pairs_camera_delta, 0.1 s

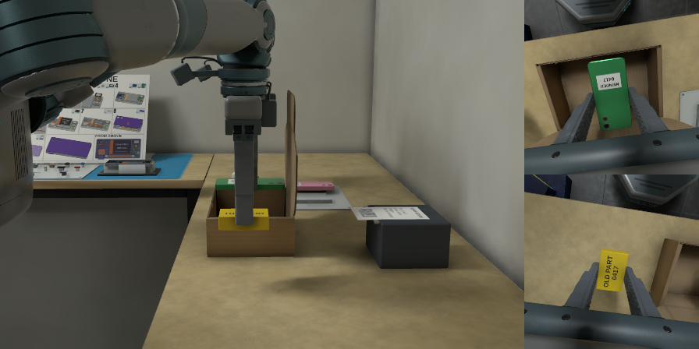R -25 52 858, 0 98 20, -2 -20 98, 44. L -21 10 1105, 0 98 21, -1 -21 98, 58. Base. Camera 335, 0 -98 -20

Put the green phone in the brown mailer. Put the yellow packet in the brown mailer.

R: position x=+0 y=+0 z=+0 rotation rx=+0.0 ry=-0.1 rz=-0.1 grip=-3 | L: position x=+2 y=+2 z=-7 rotation rx=-0.4 ry=+0.0 rz=-0.2 grip=-8
